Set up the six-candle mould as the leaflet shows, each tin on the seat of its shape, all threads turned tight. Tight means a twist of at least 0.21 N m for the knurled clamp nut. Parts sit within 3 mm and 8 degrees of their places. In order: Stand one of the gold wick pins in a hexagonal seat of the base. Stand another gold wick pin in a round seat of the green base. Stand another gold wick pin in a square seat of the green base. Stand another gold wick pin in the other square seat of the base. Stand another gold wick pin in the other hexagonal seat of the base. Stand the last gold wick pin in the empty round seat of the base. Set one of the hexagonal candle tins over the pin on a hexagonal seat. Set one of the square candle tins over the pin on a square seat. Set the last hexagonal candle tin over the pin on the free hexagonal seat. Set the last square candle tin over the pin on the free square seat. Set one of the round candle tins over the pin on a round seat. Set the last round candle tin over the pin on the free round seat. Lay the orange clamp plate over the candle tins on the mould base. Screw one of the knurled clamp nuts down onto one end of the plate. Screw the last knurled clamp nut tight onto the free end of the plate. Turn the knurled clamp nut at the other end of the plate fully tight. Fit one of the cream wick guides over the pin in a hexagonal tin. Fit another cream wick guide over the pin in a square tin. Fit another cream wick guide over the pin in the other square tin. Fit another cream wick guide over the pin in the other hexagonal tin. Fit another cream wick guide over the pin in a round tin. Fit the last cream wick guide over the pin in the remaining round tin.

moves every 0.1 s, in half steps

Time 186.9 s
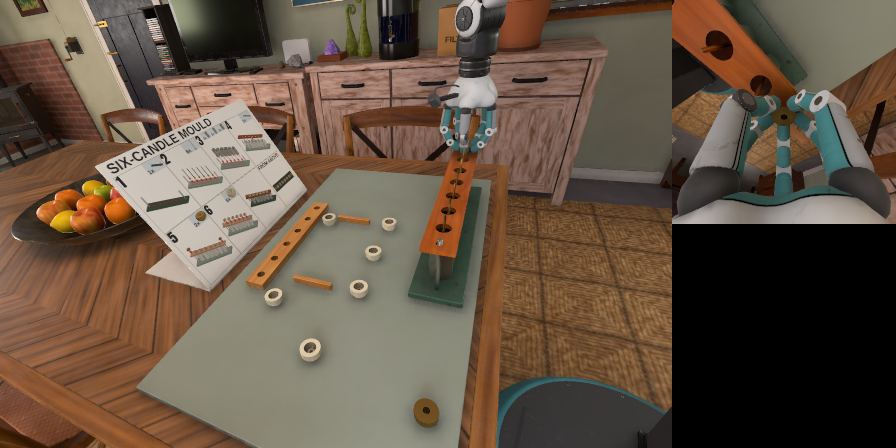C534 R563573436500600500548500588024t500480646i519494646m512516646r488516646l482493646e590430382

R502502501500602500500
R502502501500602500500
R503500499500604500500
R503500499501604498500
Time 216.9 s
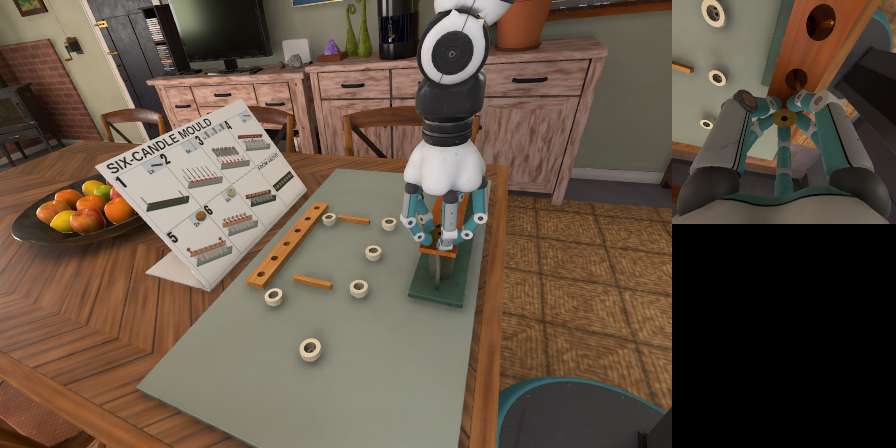C534 R527573355500600500554500416025t500481646i519494646m512517646r488517647l481493646e573422343

R502498501500542500500
R502498501500586500500
R502498501500602500500t500509496r507487493
R502498501500602500500t500510495i488505493m491488492r508485492l513506493
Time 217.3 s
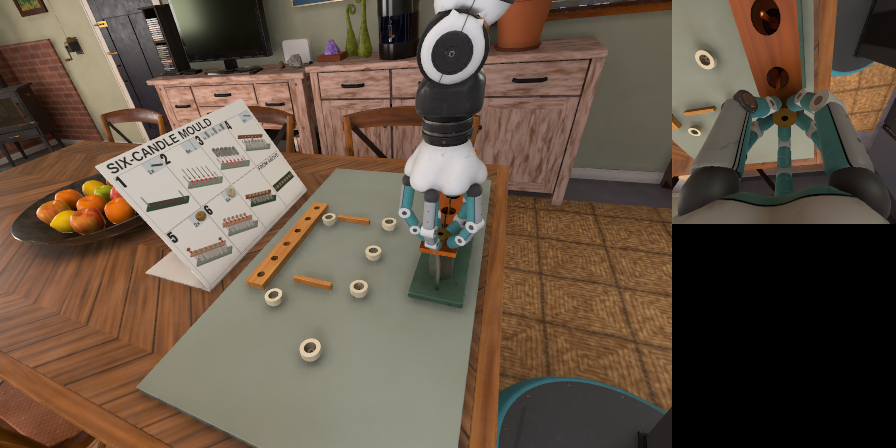C534 R527573355500600500497500400025t500481646i519493646m513517646r488517647l481494646e573422343

R502498501500602500500t500512494i485506492m489486491r509484490l515506491
R502498501500602500500t500512493i485507491m488486490r510483489l516506490
R502498501500602500500
R502498501500604500500r509483490l516506491
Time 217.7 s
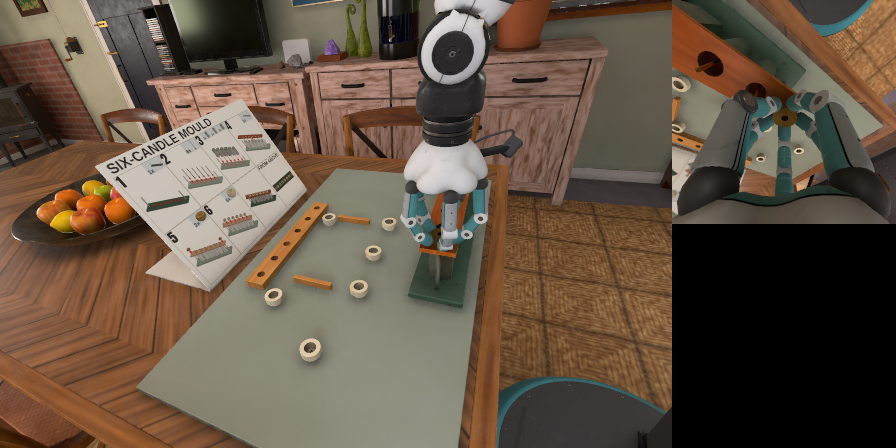C534 R527573355500600500435500424024t500481646i519493646m513517646r488517646l482494646e573422343

R502498501500604500500
R502498501500602500500
R499498502500602500500
R499498502500602500500
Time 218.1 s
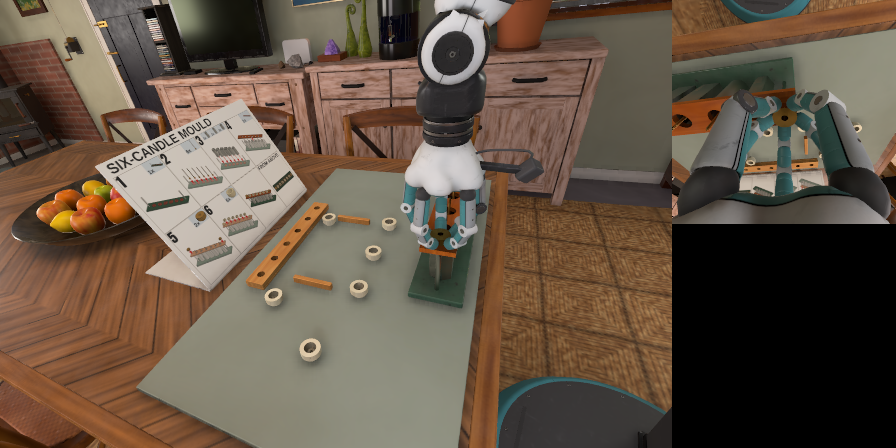C534 R528573355500600499400500501024t500481646i519493646m513517646r488517646l482493646e573422343

R501498503502602501500
R501498503502604501500
R501498503500604500500
R501498503500602500500
